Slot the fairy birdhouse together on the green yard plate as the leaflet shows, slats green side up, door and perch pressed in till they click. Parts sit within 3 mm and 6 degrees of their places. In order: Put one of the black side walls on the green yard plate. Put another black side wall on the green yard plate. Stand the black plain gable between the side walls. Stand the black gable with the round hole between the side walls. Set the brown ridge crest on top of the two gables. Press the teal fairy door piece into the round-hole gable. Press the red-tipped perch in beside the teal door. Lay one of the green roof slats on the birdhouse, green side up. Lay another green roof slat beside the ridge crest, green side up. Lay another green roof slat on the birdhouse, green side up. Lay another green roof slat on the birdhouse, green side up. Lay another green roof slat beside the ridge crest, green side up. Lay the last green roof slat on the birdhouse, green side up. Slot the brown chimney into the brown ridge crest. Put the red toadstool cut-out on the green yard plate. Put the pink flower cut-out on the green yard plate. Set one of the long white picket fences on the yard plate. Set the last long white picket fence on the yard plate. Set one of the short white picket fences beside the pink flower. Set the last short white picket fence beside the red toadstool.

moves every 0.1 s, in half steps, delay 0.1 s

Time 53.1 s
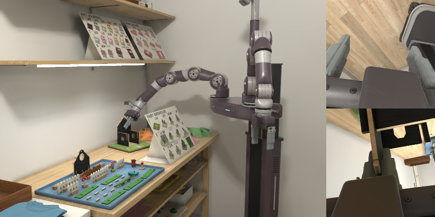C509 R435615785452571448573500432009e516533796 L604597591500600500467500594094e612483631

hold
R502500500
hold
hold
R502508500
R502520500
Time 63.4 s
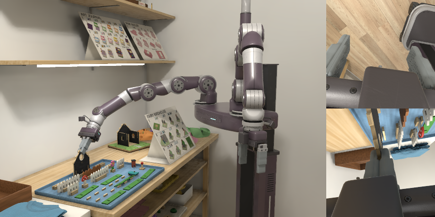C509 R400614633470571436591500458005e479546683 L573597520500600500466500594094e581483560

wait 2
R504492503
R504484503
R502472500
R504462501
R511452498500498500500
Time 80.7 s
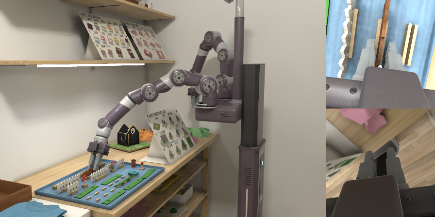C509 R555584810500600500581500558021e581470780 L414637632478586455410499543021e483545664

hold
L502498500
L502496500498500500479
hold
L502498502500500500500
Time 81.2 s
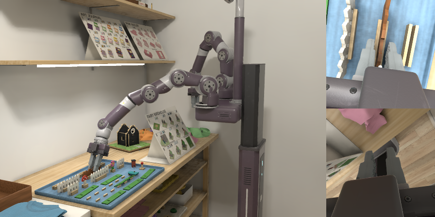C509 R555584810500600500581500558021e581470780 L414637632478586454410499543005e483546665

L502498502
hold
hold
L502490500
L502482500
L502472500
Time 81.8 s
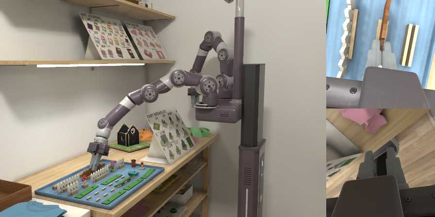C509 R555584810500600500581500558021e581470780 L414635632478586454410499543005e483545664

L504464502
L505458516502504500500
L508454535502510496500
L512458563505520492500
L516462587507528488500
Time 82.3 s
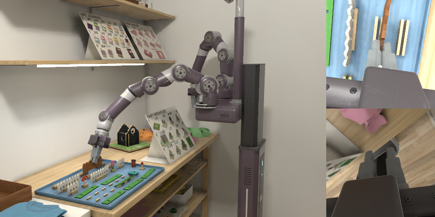C509 R555584810500600500581500558021e581470780 L414627637476587456412500547005e483536666

L518466597507534486500
L518470593507536486500
L514474587509538489500
L515476583509538491500
L513476579509538491500
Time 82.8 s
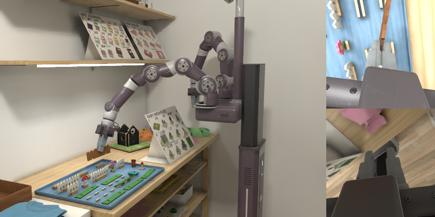C509 R555584810500600500581500558021e581470780 L418618662473592471434504575005e487519676

L513476577507538492500
L513478575507540492500
L513478573506540494500
L511478571508540497500
L511478571508540497500
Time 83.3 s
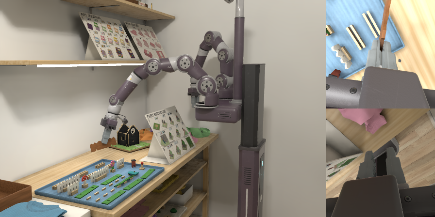C509 R555584810500600500581500558021e581470780 L421613682470594486463503593005e489511682

L511478571506540498500
L511478571506540500500
L511478571506540502500
L511478571506540502500
L511476571506542504500
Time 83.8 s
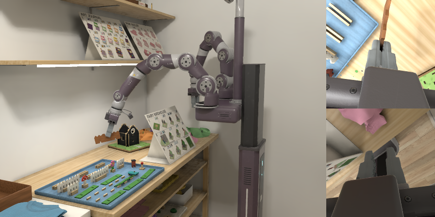C509 R555584810500600500581500558021e581470780 L424608700468595501498498600005e492505687

L513476573506542504500
L511474575506540506500
L511476575504538506500
L513474579503540508500
L513472579505540510500
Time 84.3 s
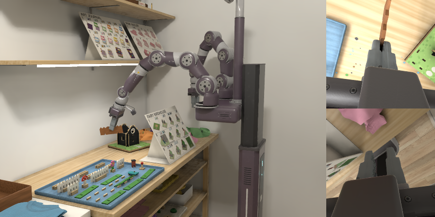C509 R555584810500600500581500558021e581470780 L427602719466593516533496594005e496501693

L513472585505540512500
L514470589505538512500
L516470591503534512500
L514470587503532512500
L511474575503526510500
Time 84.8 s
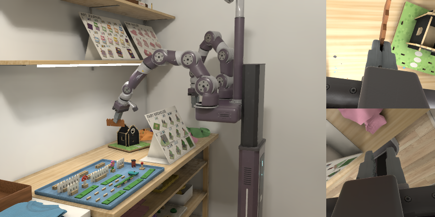C509 R555584810500600500581500558021e581470780 L430595742463588530562499579005e500500700

L510480557504518506500
L506488530502510504500
L503494512
hold
hold
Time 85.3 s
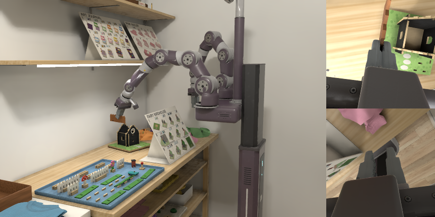C509 R555584810500600500581500558021e581470780 L431592750463586534568500573005e502500703

hold
hold
L500498496
hold
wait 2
B500496500
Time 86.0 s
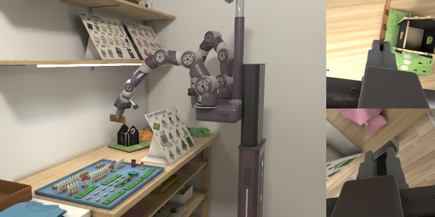C509 R555584810500600500581500558021e581470780 L431592750463586534568500573005e502500702

B499484500
B498468501
B497455502
B496448502
B496447501
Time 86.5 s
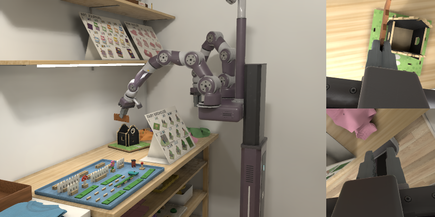C509 R562584822500600500581500558021e586470790 L438592761463586534568500573005e507500712

B497453501
B498466501
B499483501
hold
hold
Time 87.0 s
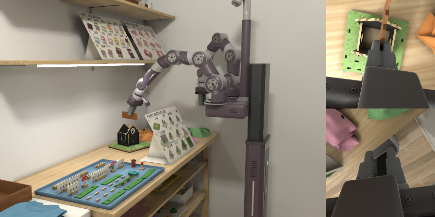C509 R571585839500600499581500559021e596469807 L447592777463587534568500574005e517500729

hold
hold
hold
hold
hold
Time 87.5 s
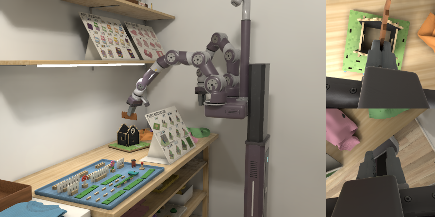C509 R571585838500600500581500559021e596470807 L447592776463586534568500574005e517500729

hold
hold
hold
L496512502
L488524505
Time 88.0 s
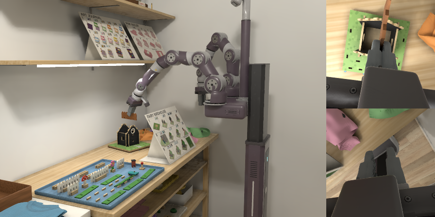C509 R570584837500600500581500559021e596470807 L447592776463586534568500574005e517500729

L485530509
L487526509
L494514506
L500504500
hold
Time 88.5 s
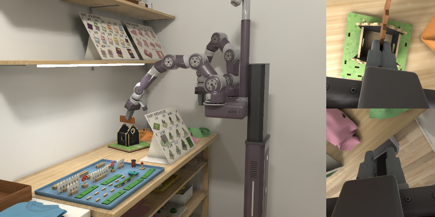C509 R570584837500600500581500559021e596469807 L443599778463586534568500574005e514506731

hold
L506502500
L508506503
L508508503
L504508500
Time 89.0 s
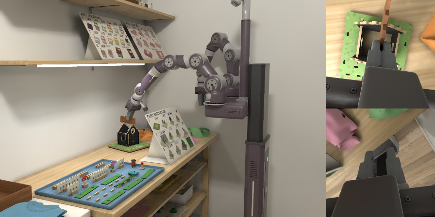C509 R570584837500600500581500559021e596470807 L445600778463586534568500574005e514507732

L502510498
L502510498
L500508498
L500508498
L502506498
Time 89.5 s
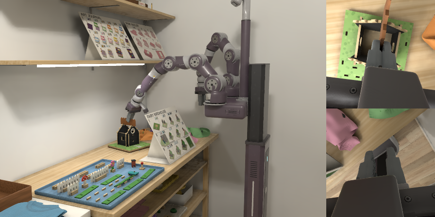C509 R570584837500600500581500559021e596469807 L444603778463586534568500574005e514509732

L502506498
L502506498
L502506498
L502504498
L502502498
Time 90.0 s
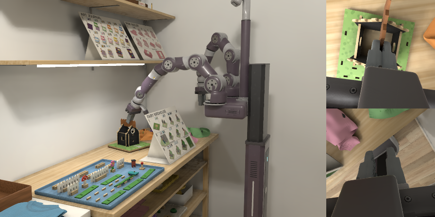C509 R570584837500600500581500559021e596469807 L445605778463586534568500574005e513510732

L502502498
hold
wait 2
L500500500
L500502500
L502504498
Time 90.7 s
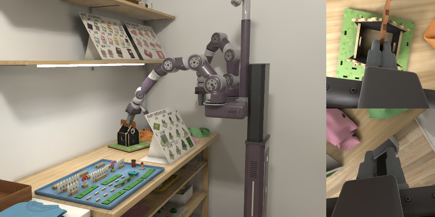C509 R570584837500600500581500559021e596469807 L445606778463586534568500574005e513511732

L502502498500500500516
hold
hold
hold
hold
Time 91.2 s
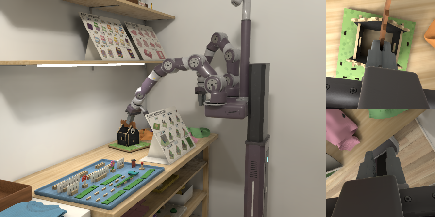C509 R570584837500600500581500559021e596470807 L445606778463586534568500574005e513511732

hold
hold
hold
L504492496
L511470491
L515448481
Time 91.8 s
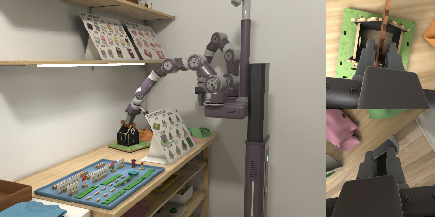C509 R570584837500600500581500559021e596469807 L445606778463587534568500574021e513511732

L512446469500500498500
L503456456498500496500
L489464435496498496500
L478466414496496494500
L475470400497496492500
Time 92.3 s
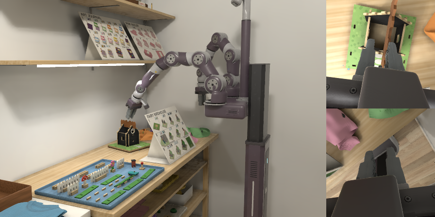C509 R571584838500600500581500559021e596470807 L446595769464587533567500574021e516501726

L480478392497496492495
L490488389495494492500
L498492388493494489500
L504496386493494489500
L506502386493494489500
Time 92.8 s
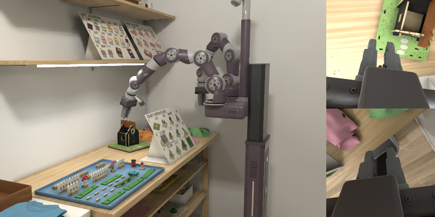C509 R570584837500600500581500559021e596470807 L441590739470591528564497577016e514496710

L510506384493492487500
L512508385493492487500
L514510385491492489500
L516510385491492489500
L518512387491492487500
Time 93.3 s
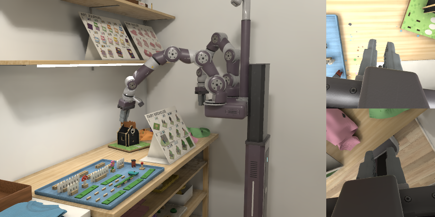C509 R570584837500600500581500559021e596470807 L443592710478595521558496581016e513496697

L518514387491492487500
L520518387491492489500
L522520387491492489500
L524526389491492489500
L526532392491492489500
